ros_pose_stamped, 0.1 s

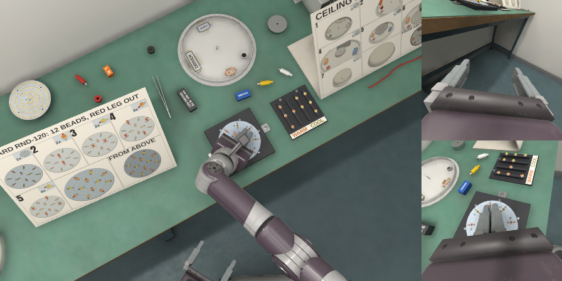R 610 117 840, 65 -45 -62, -57 -82 0, 7. L 289 205 738, 82 -51 -26, -53 -85 2, 94. Base. Camera 238 216 2218, 25 0 -97, -2 -100 0
right_pose: {position: {x: 0.6102, y: 0.1170, z: 0.8398}, orientation: {x: 0.857, y: -0.271, z: 0.418, w: 0.131}}
right_gripper: {position: 0.0069}
left_pose: {position: {x: 0.2891, y: 0.2051, z: 0.7380}, orientation: {x: 0.766, y: -0.212, z: 0.582, w: 0.172}}
left_gripper: {position: 0.0940}
base: {forward: 0.0000, left: 0.0000, turn_left: 0.000}

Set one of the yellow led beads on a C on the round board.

right_pose: {position: {x: 0.6122, y: 0.1150, z: 0.8346}, orientation: {x: 0.857, y: -0.271, z: 0.418, w: 0.131}}
right_gripper: {position: 0.0074}
left_pose: {position: {x: 0.2891, y: 0.2051, z: 0.7380}, orientation: {x: 0.766, y: -0.212, z: 0.581, w: 0.172}}
